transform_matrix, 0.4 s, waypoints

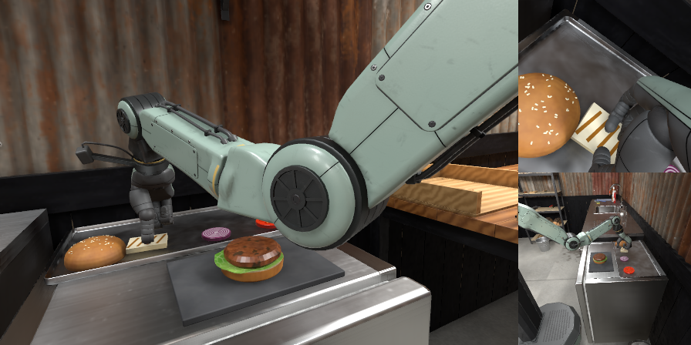R 733 207 13, -20 4 -98, 96 -20 -21, 13, tips 23 33 129, 24 77 129, 8 53 87, -13 48 78. Camera 140 284 240, 86 -49 -16, -50 -86 -4
matrix: 0.201 0.959 -0.202 0.733 0.980 -0.196 0.044 0.207 0.002 -0.207 -0.978 0.013; gripper: 0.013; thumb: 0.023 0.033 0.129; index: 0.024 0.077 0.129; middle: 0.008 0.053 0.087; ring: -0.013 0.048 0.078

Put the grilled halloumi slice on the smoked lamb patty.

matrix: 0.191 0.956 -0.220 0.722 0.981 -0.188 0.036 0.205 -0.007 -0.223 -0.975 0.008; gripper: 0.017; thumb: 0.023 0.032 0.129; index: 0.022 0.085 0.132; middle: 0.008 0.053 0.089; ring: -0.013 0.048 0.080
